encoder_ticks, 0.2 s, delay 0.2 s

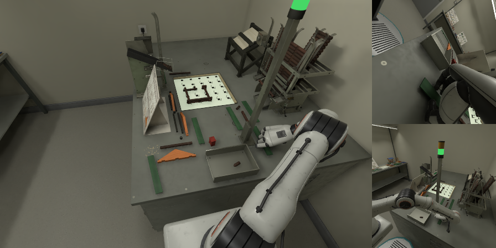R joints 57 65 64 10 93 163, 517 -437 801, 38 -1 -93, 4 100 1, 17, tips 24 39 154, 25 92 156, 9 62 104, -14 57 92, -30 56 83. Torso joints 575. Base. Head -12 47. Camera 19 137 1642, 67 -14 -73, -21 -98 0
2693,2789,2776,2166,3102,3905,17,24,39,154,25,92,156,9,62,104,-14,57,92,-30,56,83,575,0,0,2048,1913,2583

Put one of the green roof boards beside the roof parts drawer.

2712,2790,2772,2124,3132,3862,0,25,45,153,26,87,155,9,62,97,-14,57,86,-29,57,78,575,0,0,2048,1914,2582
